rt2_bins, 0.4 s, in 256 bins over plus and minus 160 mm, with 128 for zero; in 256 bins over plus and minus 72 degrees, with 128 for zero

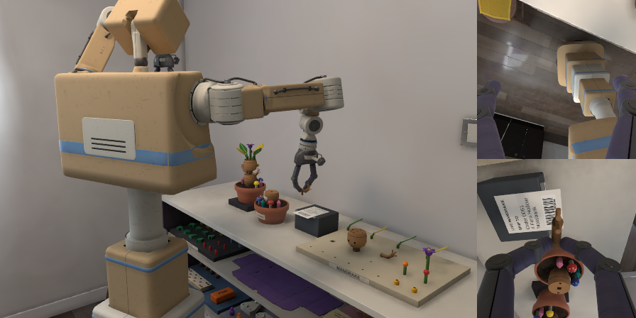R 456 -323 176, 8 12 -99, -85 53 0, 7, tips 0 -12 145, 0 11 146. L 404 244 505, 0 0 -100, 0 -100 0, 126, tips 0 75 146, 0 -74 147. Base. Camera -841 -809 565, 85 49 -20, 50 -87 -1

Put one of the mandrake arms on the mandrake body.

0 168 208 138 127 128 122 255 128 128 128 128 128 128 128 129 128 128 128 128 0 128 128 128 128 128 128 128 128 128
